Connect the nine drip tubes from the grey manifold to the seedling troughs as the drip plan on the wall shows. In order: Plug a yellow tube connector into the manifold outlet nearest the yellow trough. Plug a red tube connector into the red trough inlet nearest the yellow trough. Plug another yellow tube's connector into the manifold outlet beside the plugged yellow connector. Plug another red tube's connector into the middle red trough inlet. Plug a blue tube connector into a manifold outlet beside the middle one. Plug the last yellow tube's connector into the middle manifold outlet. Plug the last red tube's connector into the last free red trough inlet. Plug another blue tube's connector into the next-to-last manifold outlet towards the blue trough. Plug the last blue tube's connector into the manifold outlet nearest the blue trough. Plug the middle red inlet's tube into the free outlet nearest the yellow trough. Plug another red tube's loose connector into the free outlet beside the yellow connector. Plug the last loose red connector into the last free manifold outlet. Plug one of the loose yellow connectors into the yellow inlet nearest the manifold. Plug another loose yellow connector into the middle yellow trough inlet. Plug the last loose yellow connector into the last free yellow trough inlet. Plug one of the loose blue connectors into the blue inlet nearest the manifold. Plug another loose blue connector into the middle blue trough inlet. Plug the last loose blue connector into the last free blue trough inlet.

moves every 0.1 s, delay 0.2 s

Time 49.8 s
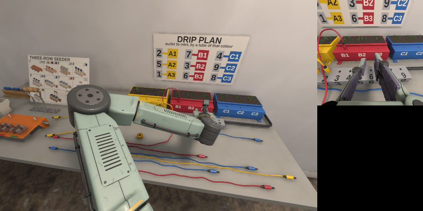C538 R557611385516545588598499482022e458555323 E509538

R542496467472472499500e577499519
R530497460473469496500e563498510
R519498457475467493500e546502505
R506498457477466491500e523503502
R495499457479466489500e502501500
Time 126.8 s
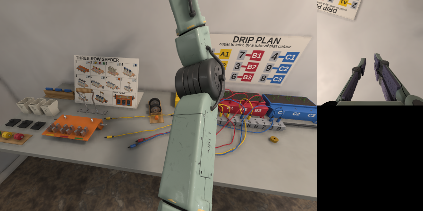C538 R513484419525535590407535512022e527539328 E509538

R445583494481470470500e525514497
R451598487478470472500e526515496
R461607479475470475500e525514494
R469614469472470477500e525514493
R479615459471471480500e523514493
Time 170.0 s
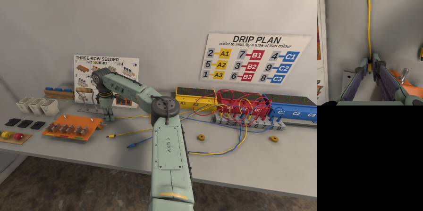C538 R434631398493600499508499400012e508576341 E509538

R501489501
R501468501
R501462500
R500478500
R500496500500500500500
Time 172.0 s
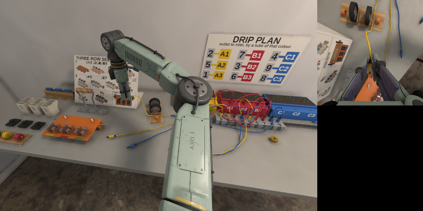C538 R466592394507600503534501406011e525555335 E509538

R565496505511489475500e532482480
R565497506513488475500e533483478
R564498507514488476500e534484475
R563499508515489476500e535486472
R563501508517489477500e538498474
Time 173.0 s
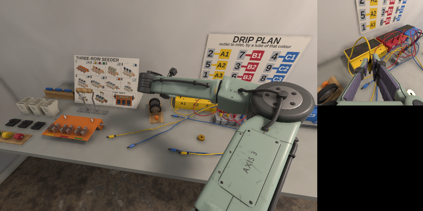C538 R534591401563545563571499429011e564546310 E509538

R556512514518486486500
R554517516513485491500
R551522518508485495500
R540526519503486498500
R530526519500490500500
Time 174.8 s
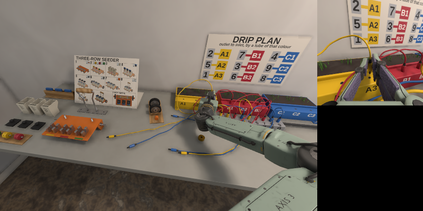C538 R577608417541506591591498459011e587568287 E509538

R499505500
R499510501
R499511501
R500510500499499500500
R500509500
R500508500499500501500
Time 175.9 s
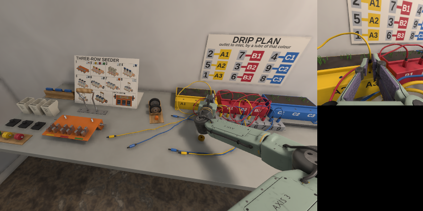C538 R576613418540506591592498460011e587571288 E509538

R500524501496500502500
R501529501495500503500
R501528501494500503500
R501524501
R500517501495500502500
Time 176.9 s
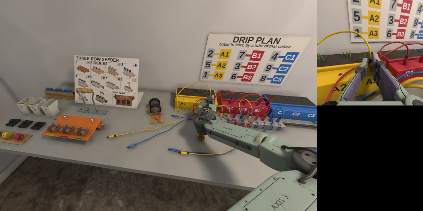C538 R576615418541506591591498459011e587573288 E509538

hold
R500496500501500500511
hold
hold
hold
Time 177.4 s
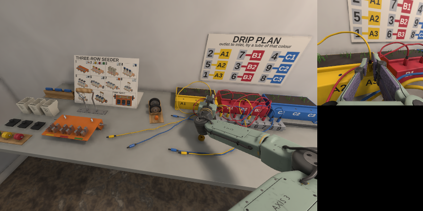C538 R576614418540506591592498460015e587573287 E509538

R498502496
R495501488e502494494
R491499480
R489496474
R490488476
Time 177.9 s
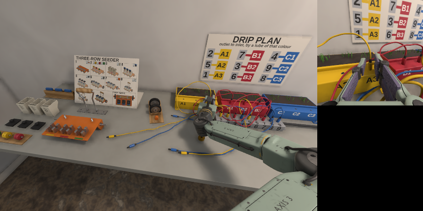C538 R575614414540506591592498460022e587571286 E509538

R495479483
R499469483500501500500
R503462476500504500500
R508458466498512501500
R513460457494522504500e498477484
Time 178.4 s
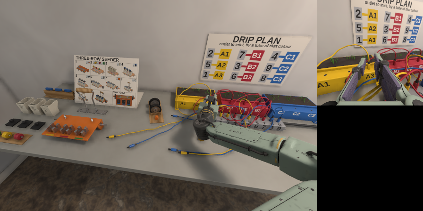C538 R572603402541506591591498459022e589563278 E509538

R516467449491531507500e501497493
R518476443490536511500e498498504
R517484438488538515500
R514490435487536519500e494486503
R506500437486524524500e502495483
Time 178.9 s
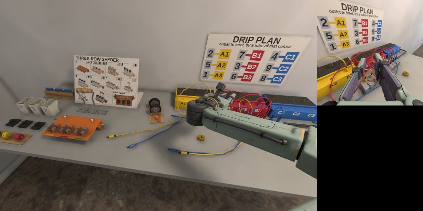C538 R579585376576524560562500421022e589554271 E509538

R496510440484506530500e508499453
R481520448484497536500e509507451
R464527462484499538500e505507475
R450532478484505537500e500498501
R443532490486511534500e498499522
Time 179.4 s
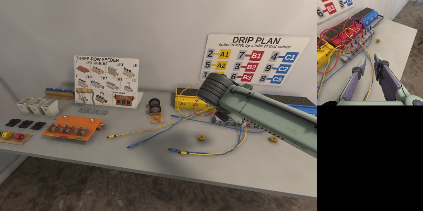C538 R576589346561574529543500410022e591552257 E509538

R440529496490516531500e500512532
R438529501492519529500e502521533
R442527503494519526500e502525528
R448525502496518522500e502525520
R457523501498515517500e502522513
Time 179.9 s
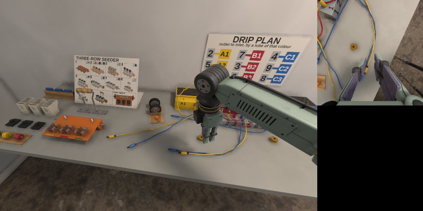C538 R546605341513599503519501402022e591555266 E509538

R470521501500510509500e501515509
R483516500500506504500
R493507500
hold
hold
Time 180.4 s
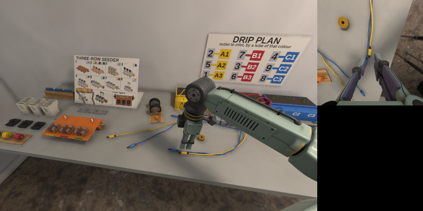C538 R529615342494600500499500400022e591564273 E509538

hold
hold
R511516499500504500500
R520531498500507500500
R515533498500505501500e505516487
R504526500
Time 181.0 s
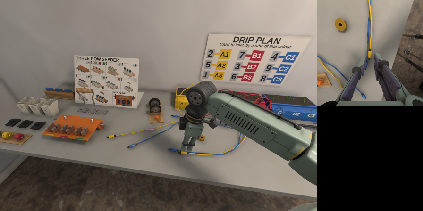C538 R531618342493600500497500400022e592566272 E509538

R499517500
R499511500
R500505500
R499502499
R499500495
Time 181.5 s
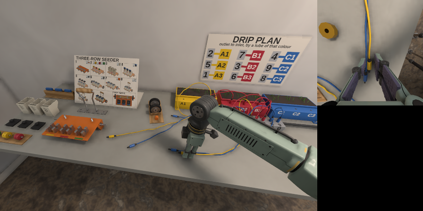C538 R534631341492600501492500400022e593573269 E509538

R499500490
R499500488
R499500489
R500500496
R501500503
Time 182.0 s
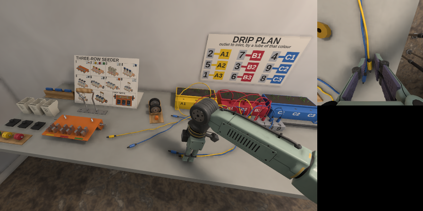C538 R534631337493600501492500400022e594573266 E509538

R500503504
R500506502
hold
R500503500500500500478
hold
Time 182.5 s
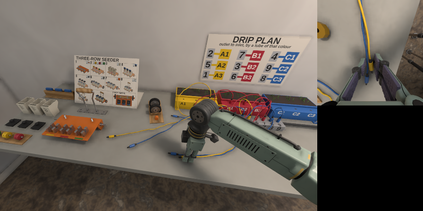C538 R534632338492600501492500400022e594574266 E509538

hold
R500502501501500500500
hold
hold
hold
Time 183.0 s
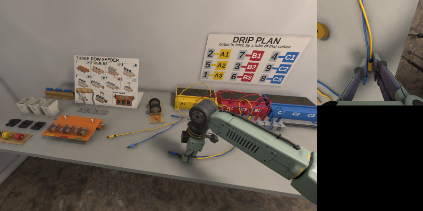C538 R534632337493600500492500400014e594574266 E509538

hold
R500503501
hold
hold
hold
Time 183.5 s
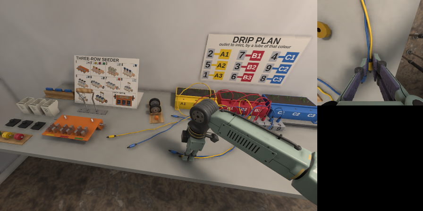C538 R534631338493600501493501400013e594574266 E509538

hold
hold
R500506498e500496500
R501488498
R501469498
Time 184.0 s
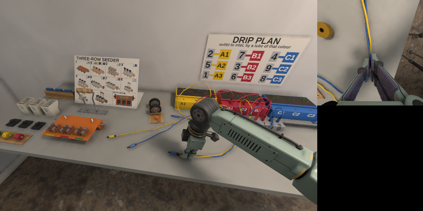C538 R534630338492600502492502400003e594574266 E509538

R501471499
hold
hold
hold
R500499500
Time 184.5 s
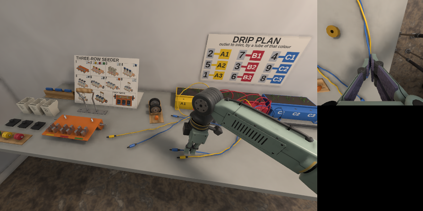C538 R534621337493600501492500400003e593568265 E509538

hold
hold
hold
R501507510500500499500
R502513521500501498500e496500519
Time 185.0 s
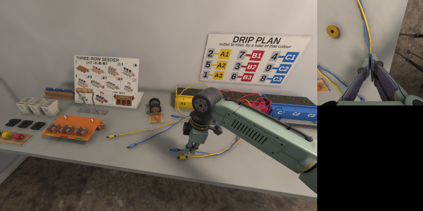C538 R534621337493600501492500400003e593568266 E509538

R503515525500501497500
R503515523500500497500
R502516514
R500516505501500500512
R500511501
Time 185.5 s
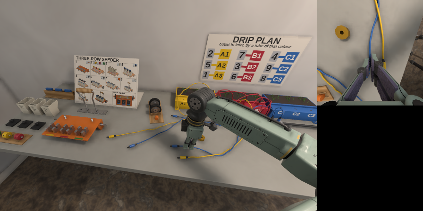C538 R535628347496600500492500400003e592569274 E509538

hold
hold
R500498499
R500490500
R499482499500500500507e499488499
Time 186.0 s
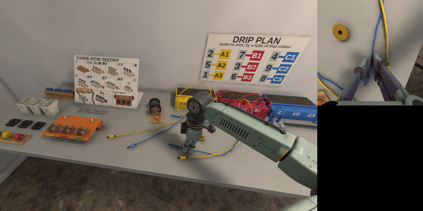C538 R535631348496600501492500400015e592572275 E509538

R494480493500497500500
R490482486500494501500
R487483483500493502500
R487483482499493502500
R487484482499493501500
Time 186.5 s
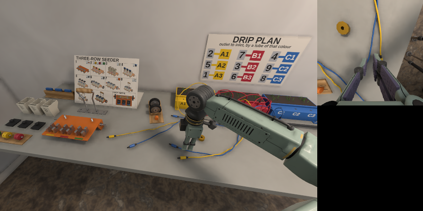C538 R532622344495600501497501400015e592568274 E509538

R488485483500493501500e500493494
R493491490
hold
R500500500499500501500
hold
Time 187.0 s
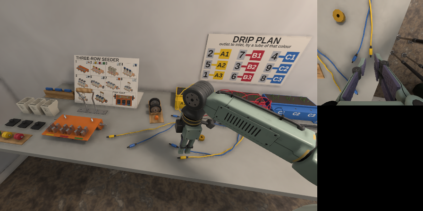C538 R527615337494600501507501400022e592565271 E509538

hold
R511516500
R520531500
R515533500e504517490
R504526500e502510496
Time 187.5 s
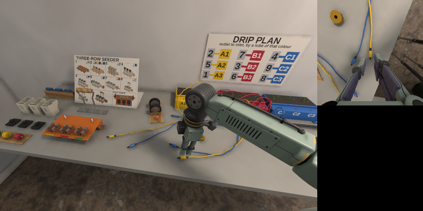C538 R530620337493600500507500400022e593567270 E509538

R499520500
R499516500
R499509500
R499503500
hold
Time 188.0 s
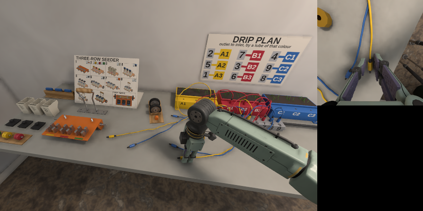C538 R532632337493600500507500400022e594574267 E509538

R500502500500500500478
hold
hold
R499502501500500501500
hold
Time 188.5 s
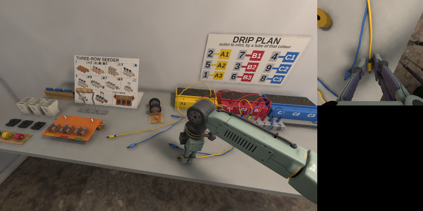C538 R532632337494600499507500400016e594574268 E509538

hold
hold
hold
R500498500
R501479500
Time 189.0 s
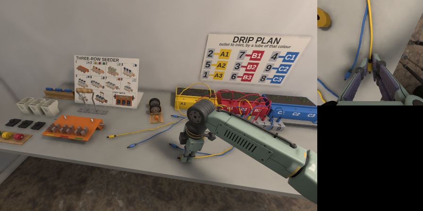C538 R532632337493600499507500400012e594574268 E509538

R501461500e498480499
R501468500
R500488500
hold
hold
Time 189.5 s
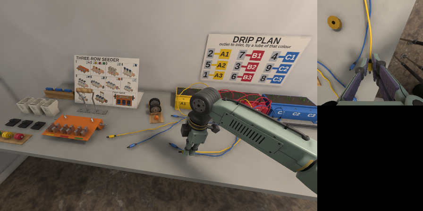C538 R533620337493600500507500400011e593569267 E509538

R502489503500497499500
R504477509500492499500
R506468520500485499500
R508466532501480497500e490483527
R510465543504478488500e484472535
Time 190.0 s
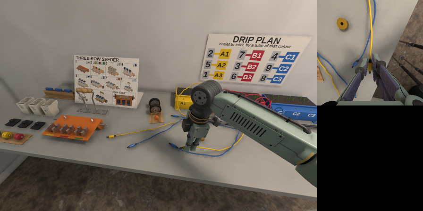C538 R534614339494600499515500401011e593567269 E509538

R512466551508479479500e478463537
R512469554513482474500e476463532
R514470557516485470500e475465527
R516473558520489468500e475468522
R518476559523493466500e477481524
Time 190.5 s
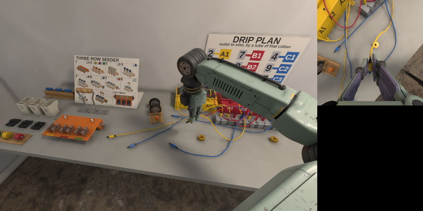C538 R540597364523596513550500413011e583552286 E509538

R519481557524498465500e477493530
R520486556525502463500
R520494552525502464500e475503534
R519502545523498467500e486518528
R517512537521484473500e508525506
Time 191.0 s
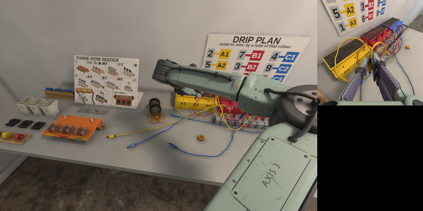C538 R550586395572553545554498416011e570543301 E509538

R514519530518470480500e530528480
R510523523514461488500e541521459
R507528520509457494500e540517450
R504532517503459498500
R502534513500464500500
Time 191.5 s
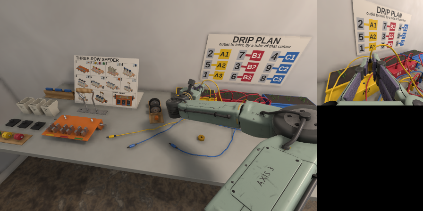C538 R557593412555506583584499445011e575554300 E509538

R502530511499477500500
R503526511498490500500
R501515507
R500506502
hold
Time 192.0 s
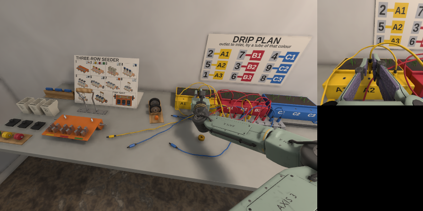C538 R559607420516505599599498484011e587565286 E509538

hold
hold
hold
hold
R499503500501499500500
R499506500
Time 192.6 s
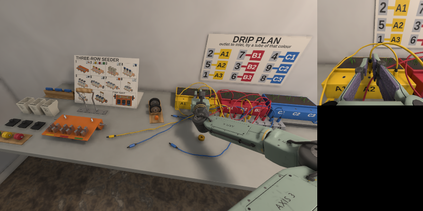C538 R559608420516506599599498484011e586566287 E509538

R500509499
R500508498
R503505494
R506501489
R507500488
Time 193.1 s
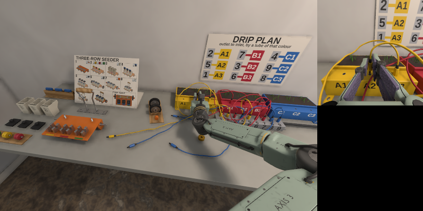C538 R559611420515505599599498485011e587569287 E509538

R504500490
R504500491
R503500492
R502500494
R501499499
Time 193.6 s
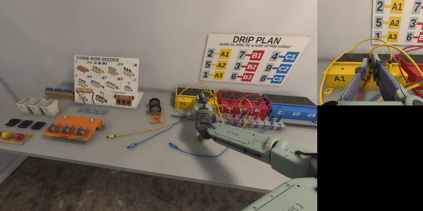C538 R561612414515505599599498485011e589569281 E509538

R496496507
R492493515
R492495517
R493498515e494498514
R497500508e496499509
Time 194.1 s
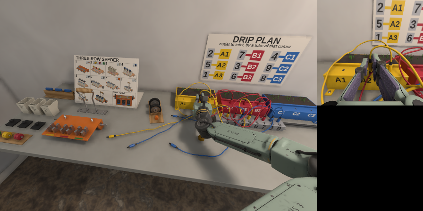C538 R560610416515505599599498485011e589568283 E509538

R498500503e498498504
R500500500
hold
hold
hold
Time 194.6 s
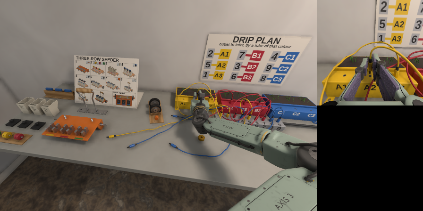C538 R558610420515505599599498485011e587568287 E509538

hold
R500502500500500499500
R500504500
R500507501
R500508501
R500508500
R500508500499499500500
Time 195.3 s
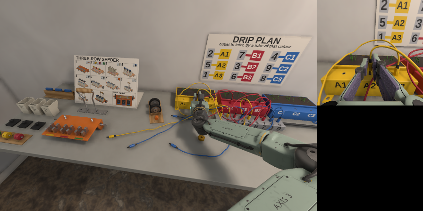C538 R558611420515505599599498485011e587569287 E509538

hold
hold
hold
R500512501498500501500
R500519501497500501500
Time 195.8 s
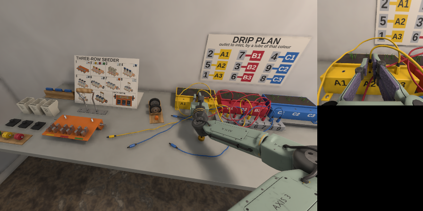C538 R559613420514504599599497486011e587571288 E509538

R500524501496500501500
R500529501494500501500
R500529501
R500524501
R500517501495500501500
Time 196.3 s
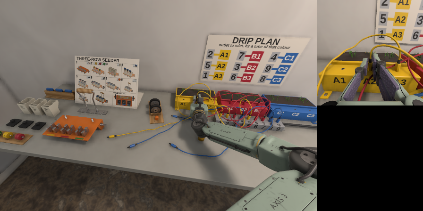C538 R559616421515504599599497485011e587574289 E509538

R500509500497500501500
R500502500498500501500
R500497500500500501500
R500496500
hold
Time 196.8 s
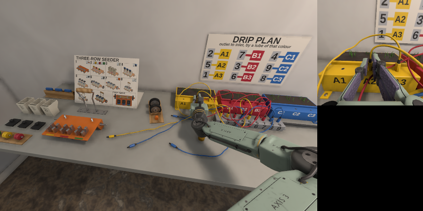C538 R559615420515505599599497485011e587572288 E509538

hold
R500496500501500500511
hold
hold
hold
R500502500
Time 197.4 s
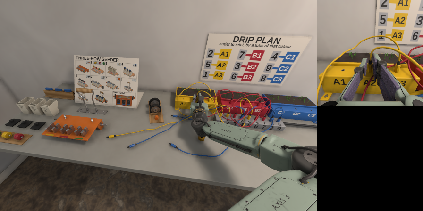C538 R559614420515504599599497485016e587572288 E509538

hold
R499500495
R498501488
R497499479e506493485
R496495472e507489480
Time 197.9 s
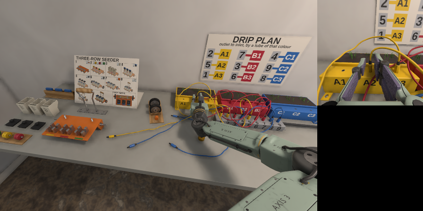C538 R558614420515504599599498485022e587572287 E509538

R495488474e506485480
R495480482500499500500e502480485
R489470490500500500500
R479463493499502500500
R466462495499504500500
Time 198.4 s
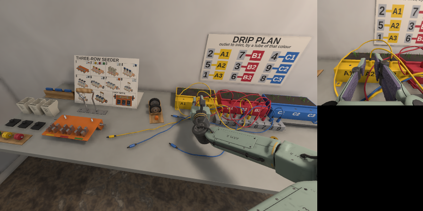C538 R556609408515504599599497486022e590565279 E509538

R454467497499505501500e486484523
R444475499498506501500e487504533
R441485498495507501500e482508542
R438492496491508503500
R438498494485510505500
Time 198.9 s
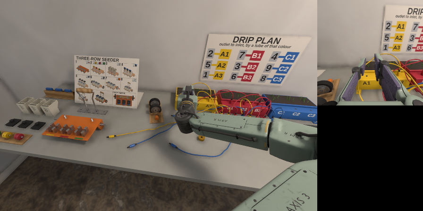C538 R537591405521507597598498479022e584555287 E509538

R439502490480511507500
R438507486476512510500
R441511482474515512500
R441514478472517515500e442499543
R443516474473519517500e443501536
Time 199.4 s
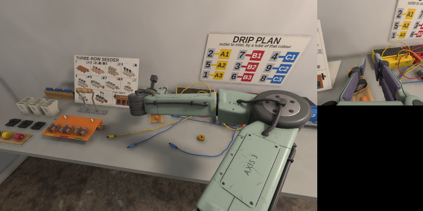C538 R504591401536537586592499462022e564552313 E509538

R445517470473522519500e445499528
R446519468474524522500e452502521
R449519467476526525500e465504514
R450520466479528527500e479507509
R453520467483529528500e492517508
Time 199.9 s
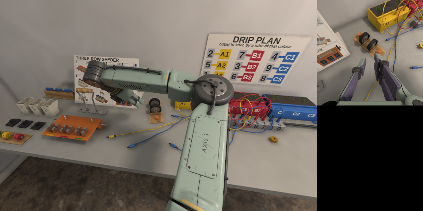C538 R473599386539583540572500431022e534552331 E509538

R458520470487528527500e505527506
R461521473490527527500e513532504
R470520480494521519500e513528502
R479520487497513510500e505518502
R488516493499506504500
